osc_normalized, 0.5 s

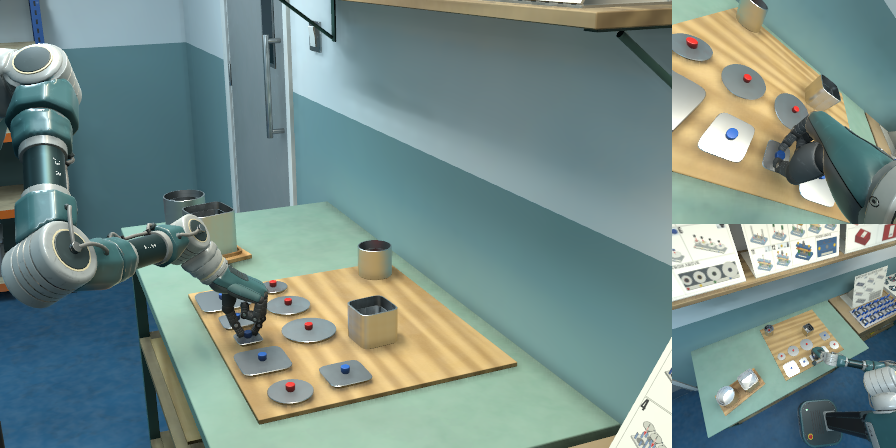R 138 -460 852, 0 0 -100, 28 -96 0, 3, tips 15 34 124, 16 59 125, 7 44 65, -10 41 58, -21 40 52. Base. Camera -1221 -682 1510, 95 4 -32, 3 -100 -2

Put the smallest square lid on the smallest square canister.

[0.008, -0.144, 0.244, 0.005, 0.010, 0.028, 1.00, 0.000, 0.000, 0.000, 0.000, 0.000, 0.000, 0.000, 0.007, -0.005, -0.006, 0.004, -0.005, -0.004, 0.012, -0.010, 0.000, 0.000, 0.000]
